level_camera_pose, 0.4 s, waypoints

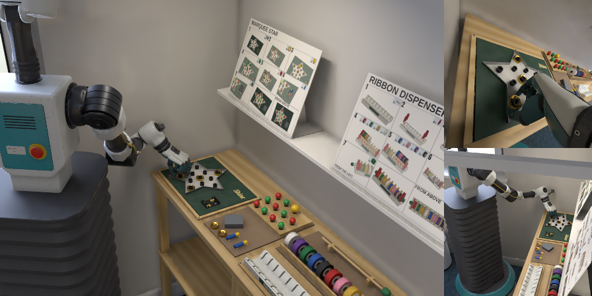R -153 1133 1785, 1 100 0, 99 -1 -10, 21, tips 15 23 124, 15 72 125, 6 45 63, -10 43 56, -22 42 51. Base. Camera 1160, 1 49 87, 100 -1 0
R462783696501600500599499490021t500500500i500500500m500500500r500500500l500500500 B500500500

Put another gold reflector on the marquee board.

R462782696501600499599499490025t500496500
